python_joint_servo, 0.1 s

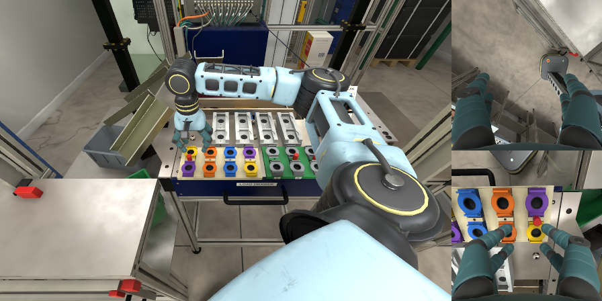R joints 84 56 -82 101 88 -93 -3, 481 -254 74, -1 0 -100, 67 74 -1, 44, tips 19 -30 131, 19 30 131, -19 30 131, -19 -30 131. L joints 8 145 1 69 -39 115 -102, 328 465 448, 0 0 -100, 0 -100 0, 112, tips 19 66 131, 19 -66 131, -19 -66 131, -19 66 131. Torso joints 706. Base. Head -42 48. Camera 112 -52 505, 50 -45 -75, -67 -74 0
right.servo_j([1.468, 0.982, -1.439, 1.767, 1.529, -1.631, -0.057])
right.gripper.move(0.044)
right.move_thumb(0.019, -0.030, 0.131)
right.move_index(0.019, 0.030, 0.131)
right.move_middle(-0.019, 0.030, 0.131)
right.move_ring(-0.019, -0.030, 0.131)
left.servo_j([0.135, 2.527, 0.026, 1.212, -0.678, 2.007, -1.774])
left.gripper.move(0.112)
left.move_thumb(0.019, 0.066, 0.131)
left.move_index(0.019, -0.066, 0.131)
left.move_middle(-0.019, -0.066, 0.131)
left.move_ring(-0.019, 0.066, 0.131)
torso.move(0.706)
base.move(0.000, 0.000, 0.000)
head.move(-0.732, 0.839)

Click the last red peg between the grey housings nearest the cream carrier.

right.servo_j([1.451, 0.917, -1.448, 1.713, 1.502, -1.603, -0.049])
right.move_index(0.019, 0.030, 0.132)
left.servo_j([0.136, 2.527, 0.025, 1.212, -0.677, 2.008, -1.774])
head.move(-0.730, 0.838)
